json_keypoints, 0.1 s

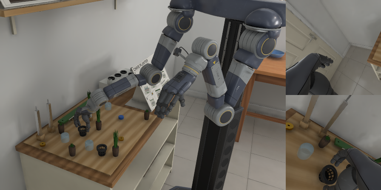R 545 -365 56, 0 0 -100, 28 -96 0, 58, tips 15 10 125, 24 84 126, 7 83 126, -10 40 66, -22 39 59. L 429 145 384, 0 0 -100, -100 0 0, 96, tips 15 12 123, 21 -106 124, 4 -106 125, -13 -107 122, -28 -104 102. Base. Camera 1003 730 835, -54 -71 -45, -81 59 5
{"right": {"points": [545.4, -365.2, 176.0, 534.3, -327.6, 56.0, 556.3, -403.0, 56.0], "thumb": [15.2, 9.9, 124.6], "index": [24.0, 83.5, 125.5], "middle": [6.7, 83.3, 125.6], "ring": [-9.9, 39.9, 66.0], "little": [-21.6, 39.4, 59.0]}, "left": {"points": [428.9, 145.4, 504.4, 370.6, 145.5, 384.5, 486.6, 145.5, 384.3], "thumb": [15.0, 12.0, 123.1], "index": [21.1, -105.7, 124.2], "middle": [4.0, -106.2, 125.3], "ring": [-12.6, -106.9, 121.5], "little": [-28.2, -104.4, 102.2]}, "base": [0.0, 0.0, 0.000]}

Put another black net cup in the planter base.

{"right": {"points": [546.0, -365.4, 173.1, 535.0, -327.7, 53.0, 557.2, -403.3, 53.1], "thumb": [15.3, 9.2, 124.6], "index": [24.0, 83.7, 125.5], "middle": [6.6, 83.4, 125.7], "little": [-21.4, 39.5, 59.1]}, "left": {"points": [429.0, 145.4, 504.3, 370.8, 145.5, 384.4, 486.8, 145.5, 384.2]}}
